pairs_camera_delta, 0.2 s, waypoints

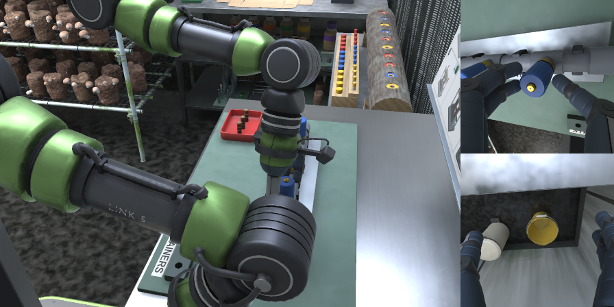R -20 262 548, 4 81 58, 98 9 -19, 126, tips 0 -75 146, 12 74 147, -12 74 147. L 99 58 774, 18 60 78, -42 76 -49, 35, tips 0 27 146, 12 -25 147, -12 -25 146. Base. Camera 617, -4 -81 -58

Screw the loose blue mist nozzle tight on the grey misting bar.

R: position x=+0 y=+0 z=+0 rotation rx=-0.1 ry=+0.0 rz=+0.0 | L: position x=+2 y=+1 z=+0 rotation rx=-2.0 ry=-30.4 rz=-21.8 grip=-2 thumb thumb_x=+0 thumb_y=-3 thumb_z=+0 index index_x=+0 index_y=+2 index_z=+0 middle middle_x=+0 middle_y=+1 middle_z=+0 | base forward=+0 left=+0 turn_left=+0.0
